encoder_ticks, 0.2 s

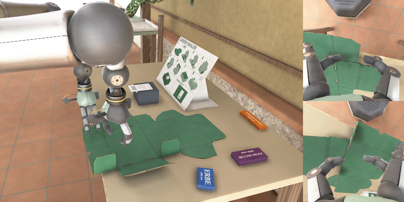R joints 102 32 -114 114 -65 4 56, 455 -117 130, -3 9 -100, -42 90 9, 44, tips 0 -32 129, 23 102 130, 0 30 130, -23 102 130. L joints 83 47 -111 117 -62 -13 67, 408 181 28, -1 -13 -99, 0 99 -13, 44, tips 0 32 130, 23 -100 132, 0 -29 130, -23 -100 132. Torso joints 750. Base. Camera 300 -792 631, 34 82 -47, 93 -38 1
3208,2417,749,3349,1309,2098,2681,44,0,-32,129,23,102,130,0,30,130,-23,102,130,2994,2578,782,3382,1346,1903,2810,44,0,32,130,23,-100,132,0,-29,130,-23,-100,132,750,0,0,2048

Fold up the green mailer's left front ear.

3231,2390,739,3313,1288,2120,2570,44,0,-32,129,23,103,129,0,30,130,-23,103,129,2966,2571,775,3360,1369,1883,2788,44,0,32,130,23,-102,129,0,-29,130,-23,-102,129,750,0,0,2048
